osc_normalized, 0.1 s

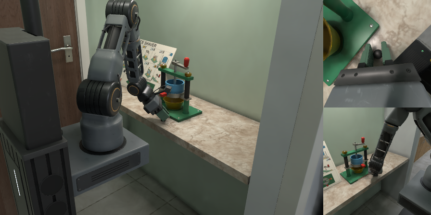R 438 112 30, 50 -42 -76, -65 -76 0, 23. Base. Camera -355 -777 591, 60 69 -40, 76 -65 2

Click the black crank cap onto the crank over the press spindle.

[0.026, 0.023, 0.092, 0.000, 0.000, 0.036, 1.00, 0.000, 0.000, 0.000]
